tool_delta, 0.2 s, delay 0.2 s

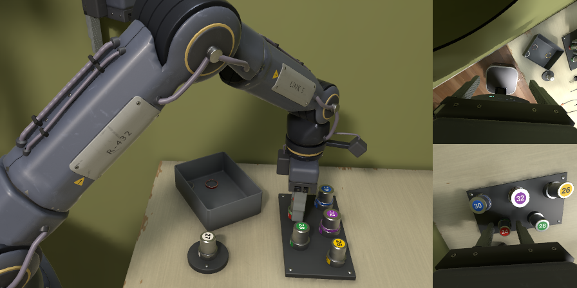R 154 547 632, 0 100 0, -15 0 -99, 48. L -181 300 772, 0 100 0, 78 0 -62, 110. Camera 586, 0 54 84, 100 0 0

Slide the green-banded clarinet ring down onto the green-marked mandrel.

R500500503500500500460 L500500500500500500500
